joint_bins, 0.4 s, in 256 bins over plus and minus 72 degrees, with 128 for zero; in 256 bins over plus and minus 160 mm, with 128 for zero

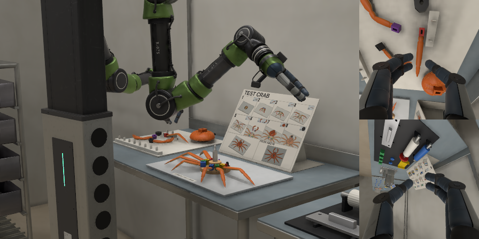R joints 62 -6 138 -40 -86 -90, 227 -641 1226, 34 -63 -70, 86 50 -3, 25, tips 0 -21 145, 12 20 147, -12 21 147. L joints 13 18 77 16 -61 156, 627 316 980, -5 -2 -100, 99 -15 -4, 24, tips 0 21 145, 12 -20 146, -12 -21 147. Torso joints 816. Base. Camera -1056 -1441 1436, 69 70 -18, 71 -70 -2

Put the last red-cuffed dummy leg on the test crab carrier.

128 128 128 128 128 128 50 128 128 128 128 128 128 128 128 128 128 128 127 128 128 128 49 128 128 128 128 128 128 128 128 128 125 128 128 128
